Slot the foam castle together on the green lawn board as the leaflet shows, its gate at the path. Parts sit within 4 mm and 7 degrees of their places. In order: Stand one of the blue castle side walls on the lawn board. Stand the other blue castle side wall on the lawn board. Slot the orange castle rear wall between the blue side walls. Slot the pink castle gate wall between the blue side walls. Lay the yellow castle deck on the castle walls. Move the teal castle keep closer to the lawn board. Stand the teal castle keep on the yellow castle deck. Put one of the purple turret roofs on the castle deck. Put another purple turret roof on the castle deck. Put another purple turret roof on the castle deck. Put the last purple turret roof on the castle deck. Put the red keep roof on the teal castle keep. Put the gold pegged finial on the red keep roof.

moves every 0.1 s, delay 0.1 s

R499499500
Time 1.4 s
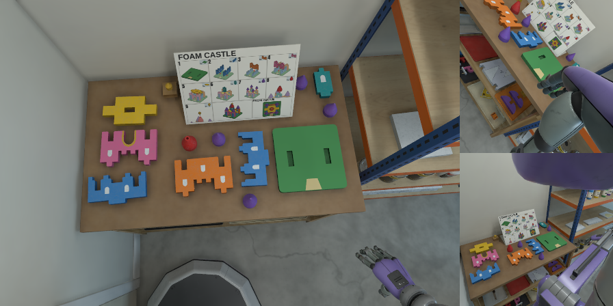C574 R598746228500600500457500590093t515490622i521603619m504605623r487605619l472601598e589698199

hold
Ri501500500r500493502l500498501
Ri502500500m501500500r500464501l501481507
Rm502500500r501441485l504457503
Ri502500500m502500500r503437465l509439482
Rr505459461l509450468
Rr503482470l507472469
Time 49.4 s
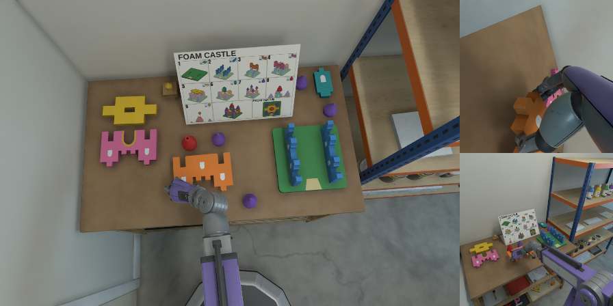C574 R457777300497583555400500495062t516507622i523584623m506584623r492529572l483531562e489726252

R510452516503510503500
R515454518501515504500r500499496l500500498
R519461518499517505500
R522468516498518506500r500500496l500500498
R523475513497518506500
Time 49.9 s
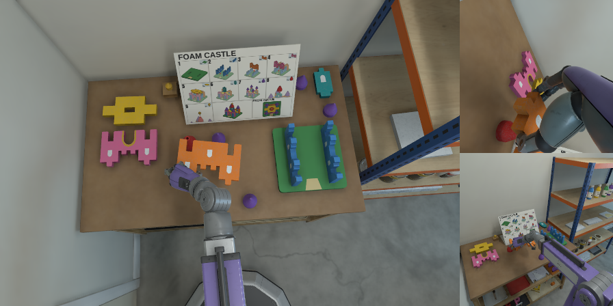C574 R464753308505583556402493518062t515507623i524584623m506584623r492528567l483530558e493710253

R524479511497518506500
R524481510497518506500r500500497
R524483508497518506500
R525486507497518507500
R525488507497517507500
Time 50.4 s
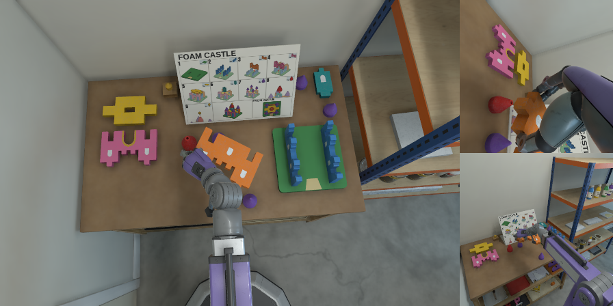C574 R477743313512587547415484551062t515507623i524584623m506584623r492528565l483531556e498703253

R525489507497517507500
R525490506498517507500
R525491505498517508500
R526491504498517508500
R526492504499517508500
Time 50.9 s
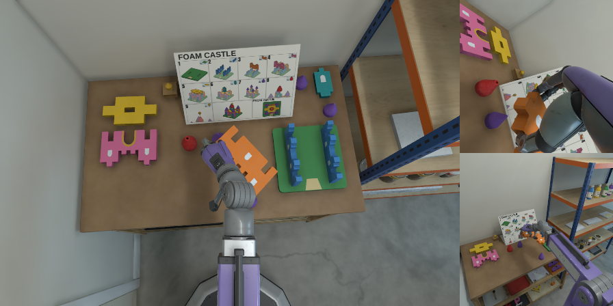C574 R491738316512591539439476575062t515507623i524584623m507584623r492528565l483531556e505699253

R525493504499517508500
R525494504499517508500
R526494505499517509500
R527495506500517509500
R527495508500516509500
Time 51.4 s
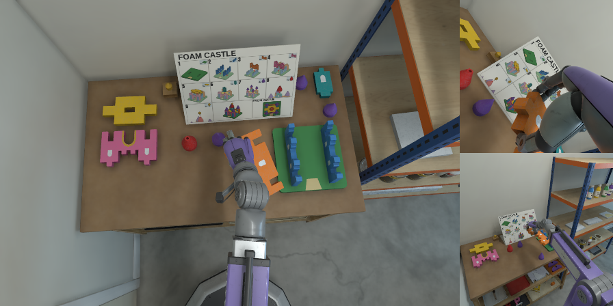C574 R505734319507594534471470591062t515507623i524584623m507584623r492528565l483531556e511698253

R526495509500516509500
R527495510501517509500
R527496510502516509500
R528496510502516509500
R528496510502516510500
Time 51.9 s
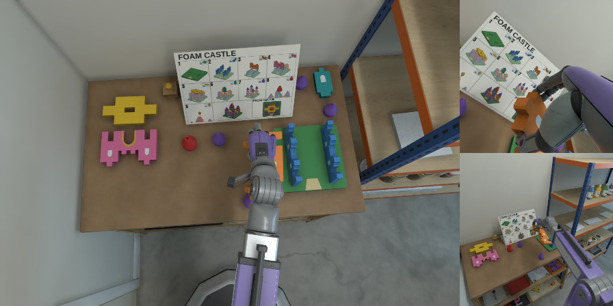C574 R520732324500594534505466594062t515507623i524584623m507584623r492528565l483531556e519697256

R528497510503516510500
R529497510503516510500
R529497510503516510500
R529498510504516510500
R529499509505515509500
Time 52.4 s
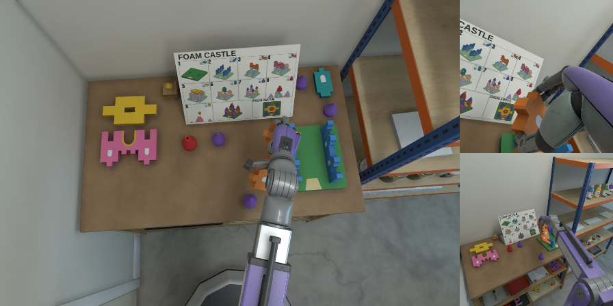C574 R535731330492591540540466585062t515507623i524584623m507584623r492528565l483531556e527698261

R530498509505515509500
R530498509505515510500
R530499509506515510500
R530499508506515510500
R530500507506515511500
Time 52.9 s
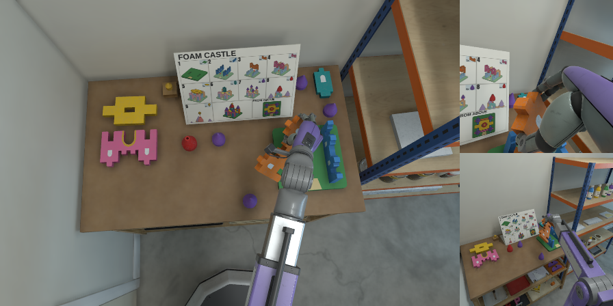C574 R552730335488585552567469567062t515507623i524584623m507584623r492528565l483531556e535700265

R531500507507515511500
R530500507508514510500
R529501507508514510500
R530501506508514510500t502513498r500501498
R530502506509514510500
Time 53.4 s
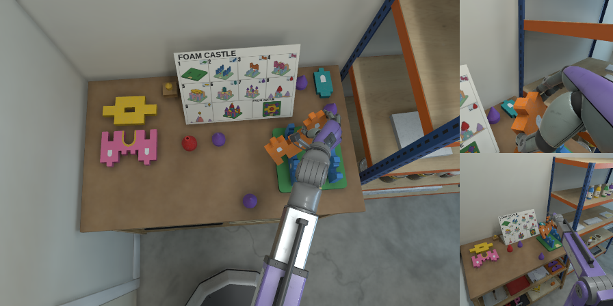C574 R568730340487574566588477542062t515507622i524584623m507584623r492528565l483531556e544703269

R529503505509513510500
R528504505509513510500
R526505504509512510500
R524506503509511510500t499512499
R520508502508509509500
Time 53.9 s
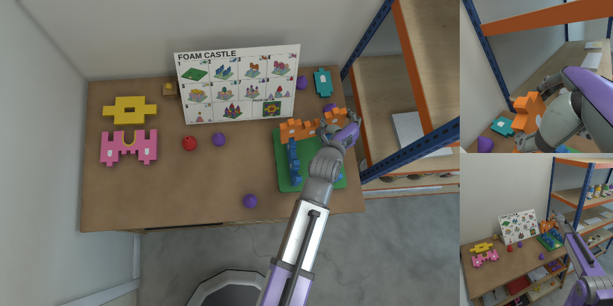C574 R584732343492559580598491517062t516508622i524585623m507584623r492529564l483531556e552709273

R514510501507508508500
R508514500504505505500
R503518500501502502500
R500512499500501501500
hold
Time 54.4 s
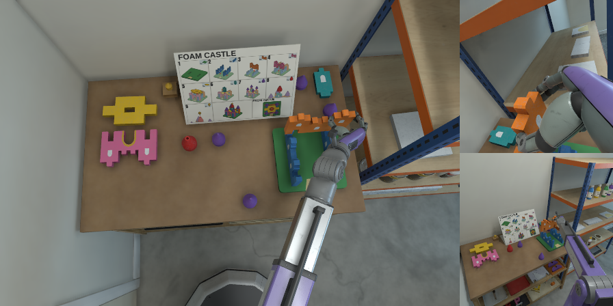C574 R590740344494551586600500507062t515508622i524585623m507584623r492529564l483531556e555716274

hold
R500499500
R500500500
R500505500499499501500
R500510500498499502500
